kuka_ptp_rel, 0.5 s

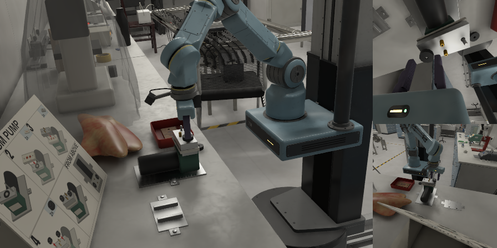R joints -15 42 36 79 -48 80 -138, 534 337 137, -1 0 -100, -19 -98 1, 40. Torso joints 399. Camera 754 1292 570, -21 -89 -40, -96 26 -8

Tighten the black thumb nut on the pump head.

PTP_REL {A1 4.47, A2 4.62, A3 8.93, A4 -0.90, A5 -8.80, A6 1.97, A7 -29.24}
